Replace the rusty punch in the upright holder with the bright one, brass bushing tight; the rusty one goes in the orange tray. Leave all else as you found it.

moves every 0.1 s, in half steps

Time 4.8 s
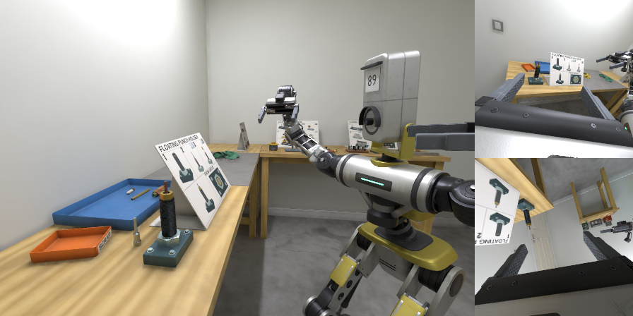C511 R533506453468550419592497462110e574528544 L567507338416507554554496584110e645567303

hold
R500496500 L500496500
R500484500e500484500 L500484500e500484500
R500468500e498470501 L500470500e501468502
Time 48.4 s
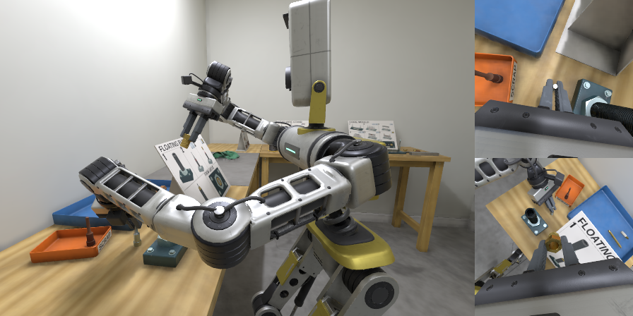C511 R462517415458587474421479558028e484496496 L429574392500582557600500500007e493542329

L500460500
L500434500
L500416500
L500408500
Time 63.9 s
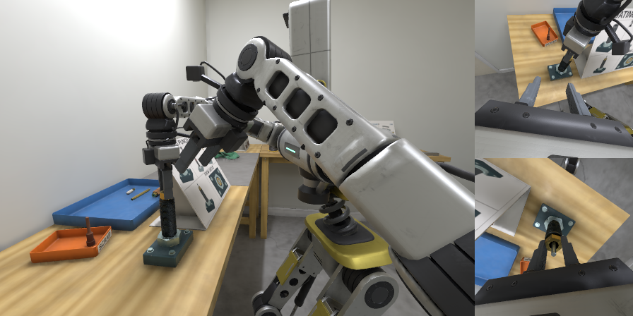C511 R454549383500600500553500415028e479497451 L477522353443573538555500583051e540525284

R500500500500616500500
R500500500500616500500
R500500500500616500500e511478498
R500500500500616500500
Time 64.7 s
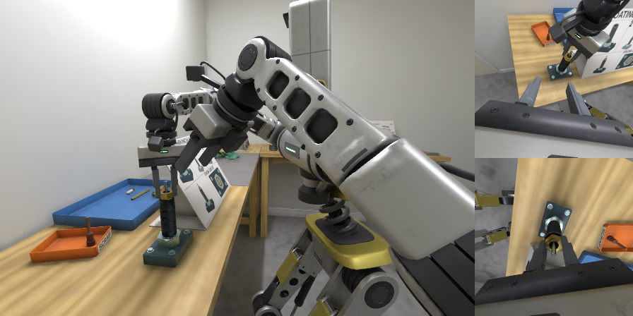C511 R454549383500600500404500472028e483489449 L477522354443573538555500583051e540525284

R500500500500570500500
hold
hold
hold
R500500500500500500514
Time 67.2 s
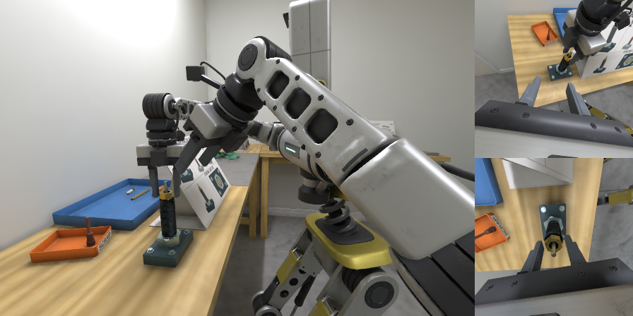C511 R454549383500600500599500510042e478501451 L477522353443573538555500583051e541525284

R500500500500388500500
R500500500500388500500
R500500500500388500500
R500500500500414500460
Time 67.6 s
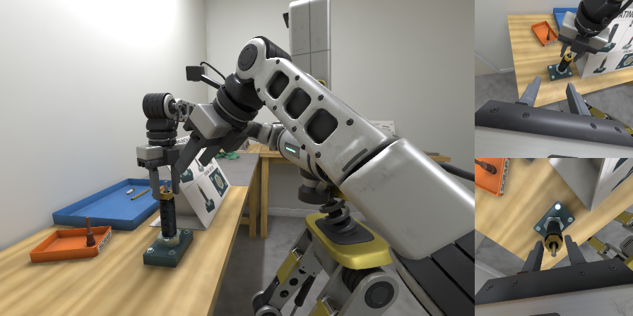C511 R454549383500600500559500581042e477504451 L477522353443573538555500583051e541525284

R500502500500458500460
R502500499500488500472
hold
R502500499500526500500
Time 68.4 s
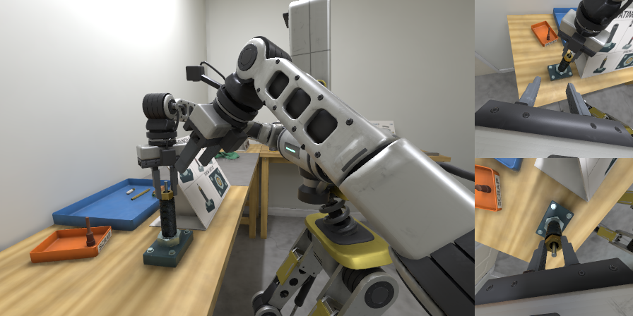C511 R454549383500600500589500546028e477502451 L477522354443573538555500583051e540525284

R502500499500612500500
R500500500500612500500
R500500500500612500500
R500500500500612500500
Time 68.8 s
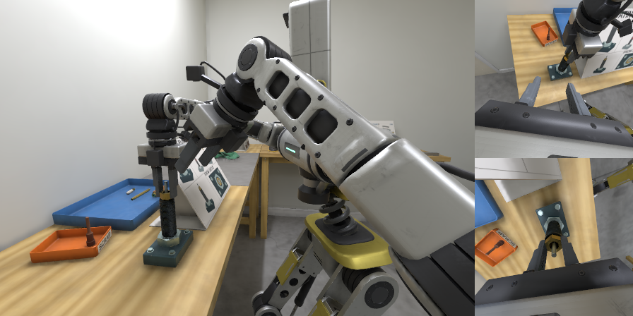C511 R454549383500600500594500465028e478500451 L477522353443573538555500583051e540525284

R500500500500612500500
R500500500500612500500
R500500500500612500500e509480498
R500500500500612500500
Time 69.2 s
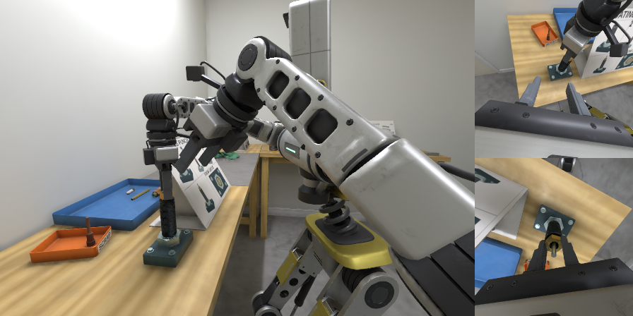C511 R454550383500600500536500407028e479496451 L477522353443573538555500583051e540525284

R500500500500612500500
R500500500500612500500
R500500500500612500500
R500500500500612500500
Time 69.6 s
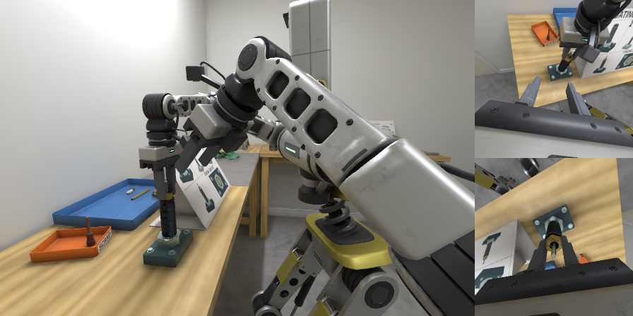C511 R454550383500600500455500411028e481493450 L477522353443573538555500583051e540525284

R500500500500610500500
R500500500500610500500
R500500500500612500500
R500500500500588500500
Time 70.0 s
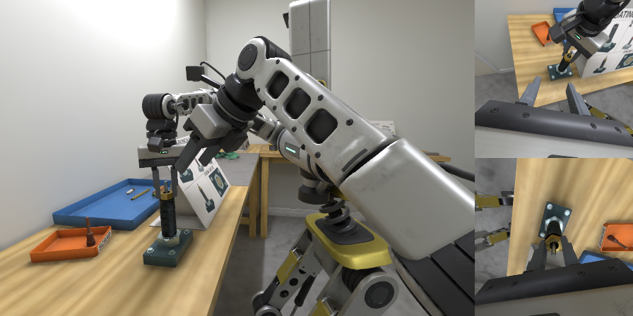C511 R454550383500600500404500473028e483489449 L477522353443573538555500583051e540525284

R500500500500542500500
hold
hold
R500500500500500500514
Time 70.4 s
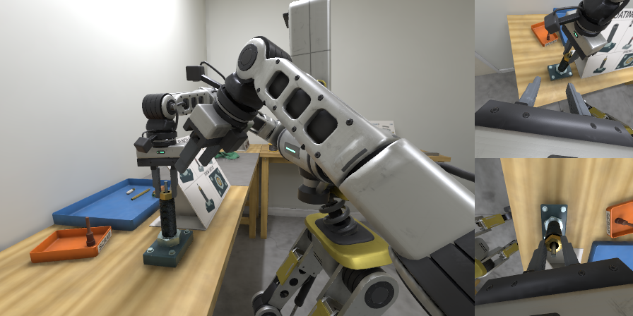C511 R454550383500600500400500492028e484489449 L477522353443573538555500583051e540525284

hold
hold
hold
R500500500500492500500
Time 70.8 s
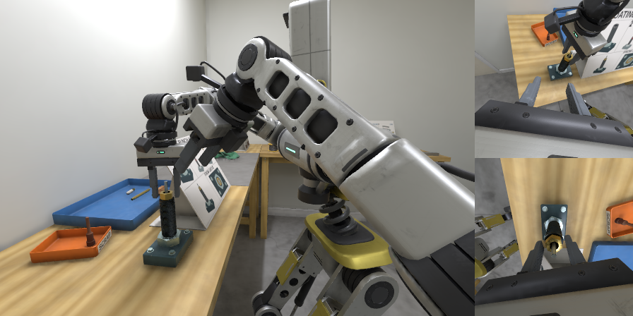C511 R454550383500600500400500491042e484489449 L477522353443573538555500583051e540525284

R500500500500454500500
R500500500500412500500
R498500501500392500500
R500500500500390500500
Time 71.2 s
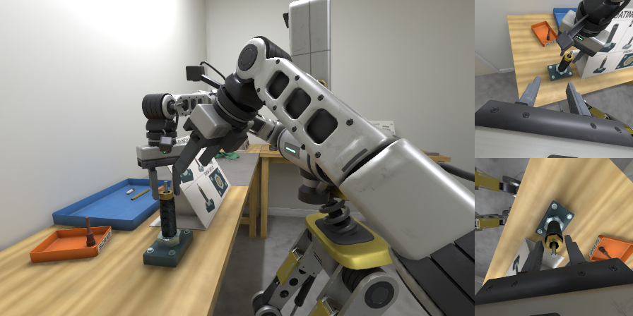C511 R454550383500600500426500433042e482491450 L477522353443573538555500583051e540525284

R500500500500388500500e494510502
R500500500500388500500
R500500500498388501500
R500502500500388500500
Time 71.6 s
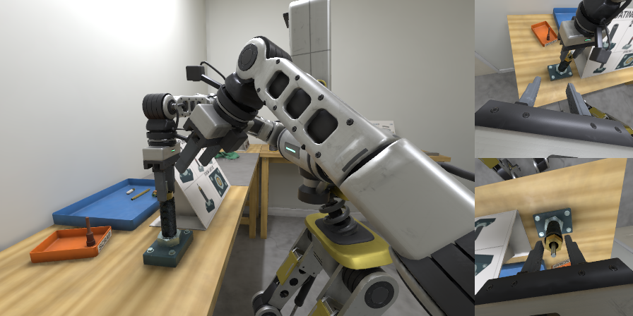C511 R454550383500600500500500400042e480494451 L477522353443573538555500583051e541525284

R500500500500388500500
R500500500500390500500
R500500500500390500500
R500500500500388500500
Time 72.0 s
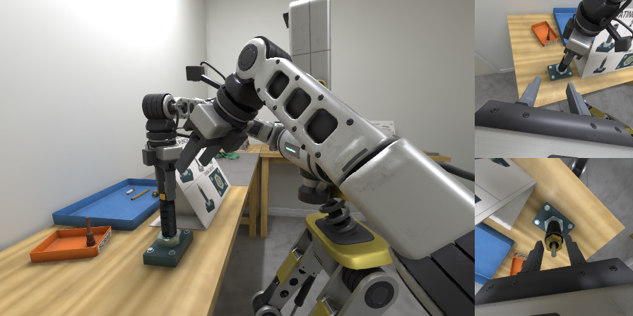C511 R454550383500600500574500433042e479498451 L477522354443573538555500583051e541525284

R500500500500388500500
R500500500500388500500
R500500500500388500500
R500500500500388500500
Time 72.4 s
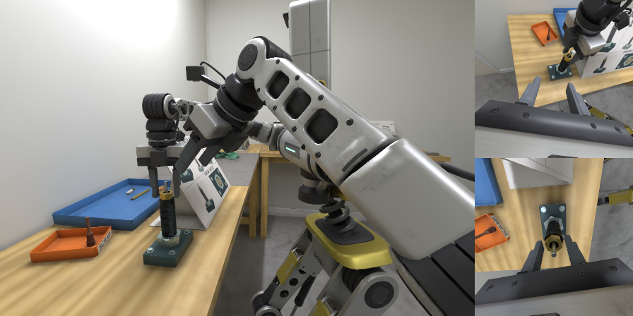C511 R454550383500600500599500511042e478501451 L477522353443573538555500583051e541525284

R500500500500388500500
R500502500500388500500
R500500500500390500500
R500500500500396500460
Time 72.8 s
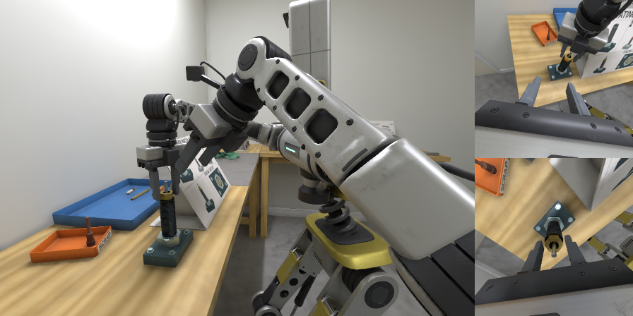C511 R454550383500600500559500580042e477504451 L477522353443573538555500583051e541525284

R500500500500434500460
R500500500500476500462
R500500500
R500500500500508500500
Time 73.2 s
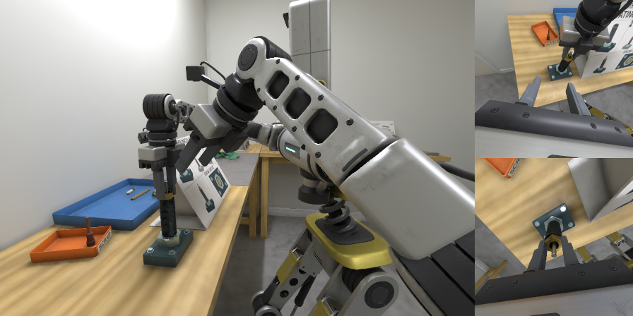C511 R454550383500600500543500590028e476505451 L477522353443573538555500583051e541525284

R500500500500550500500e503488500
R500500500500594500500
R500500500500614500500
R500500500500618500500
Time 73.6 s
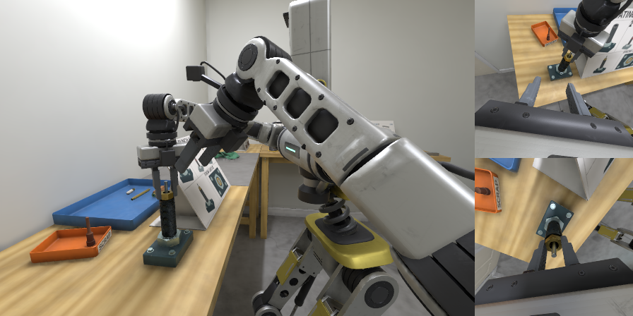C511 R454550383500600500590500543028e477502451 L477522353443573538555500583051e541524284

R500500500500618500500
R500500500500616500500
R500500500500618500500
R500500500500618500500
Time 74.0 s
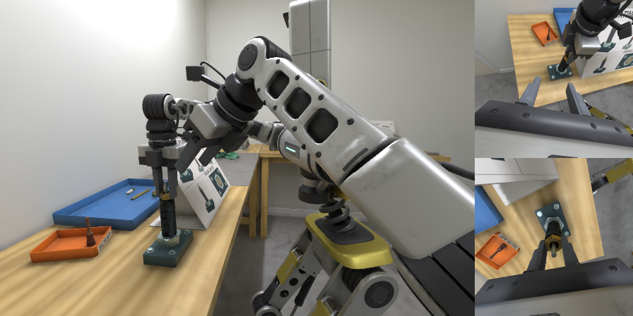C511 R454550383500600500591500458028e478500451 L477522353443573538555500583051e541524284

R500500500500618500500e507482499
R500500500500618500500
R500500500500618500500
R500500500500616500500
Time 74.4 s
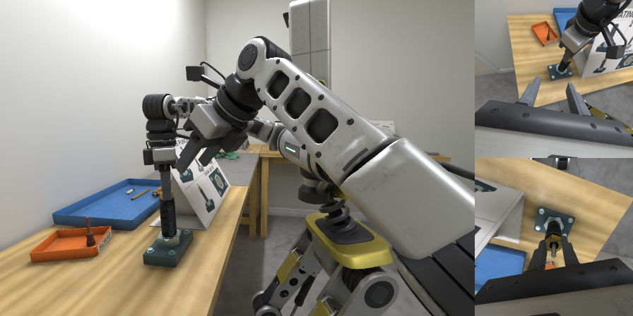C511 R454550383500600500525500403028e479497451 L477522353443573538555500583051e541524284

R500500500500616500500
R500500500500618500500
R500500500500618500500
R500500500500614500500e513478494
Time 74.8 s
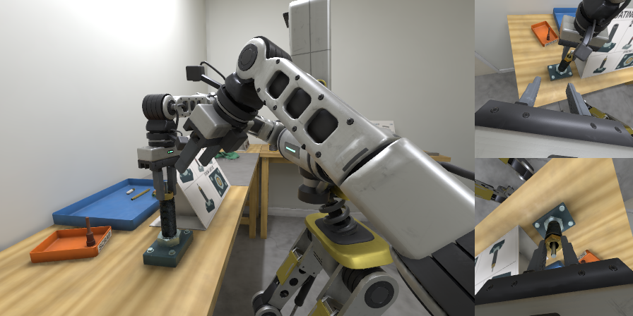C511 R454550383500600500442500419028e481494450 L477522353443573538555500583051e541524284

R500500500500596500500
R500500500500574500500
R500500500500554500500
R500500500500540500500
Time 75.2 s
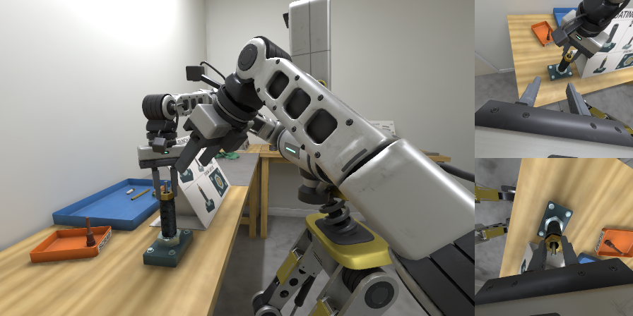C511 R454550383500600500410500457028e483490449 L477522353443573538555500583051e540525284

R500500500500526500500
R500500500500520500500
hold
hold
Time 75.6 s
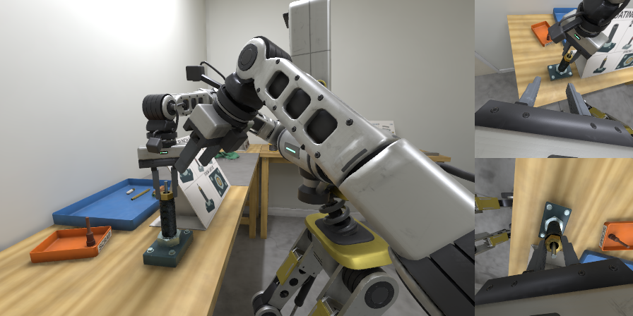C511 R454550383500600500406500466029e483490449 L477522353443573538555500583051e540525284

R500500500500506500519
hold
hold
hold
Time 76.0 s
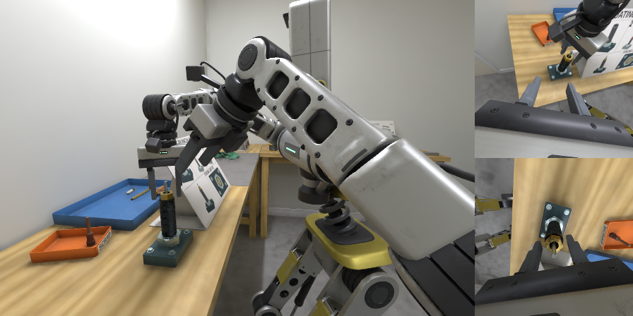C511 R454550383500600500405500468048e483490449 L477522354443573538555500583051e540525284

R500496500
R500480500
R500460500
R500436500
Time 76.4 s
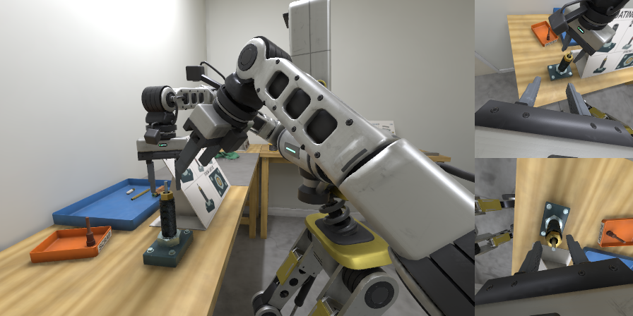C511 R454544383500600500405500468048e484488449 L477522353443573538555500583051e540525284

R503422503498500501503
R512426511492500509500
R520438520485500519506
R527454524479500524500
